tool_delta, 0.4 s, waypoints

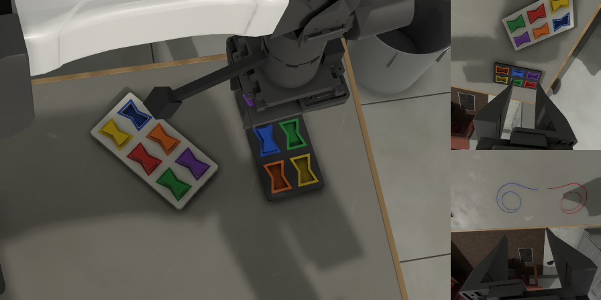R 235 663 -282, 7 100 -2, -30 4 95, 75. L 45 677 275, 3 100 4, -28 -2 96, 44. Camera 789, 4 95 31, 100 -4 0

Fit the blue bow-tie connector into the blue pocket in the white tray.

L467484563503506503500
